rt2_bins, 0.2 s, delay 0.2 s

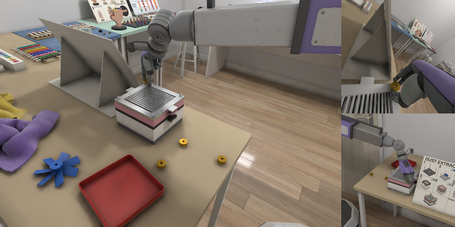R 796 -27 879, 0 1 -100, 77 -64 -1, 21, tips 16 28 122, 24 64 123, 5 64 123, -8 29 67, -17 31 57. Base. Camera 391 517 1216, 40 -71 -58, -85 -52 5

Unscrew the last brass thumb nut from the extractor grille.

0 128 128 127 128 128 117 171 127 128 128 127 129 128 129 129 128 128 128 131 128 128 131 128 128 128
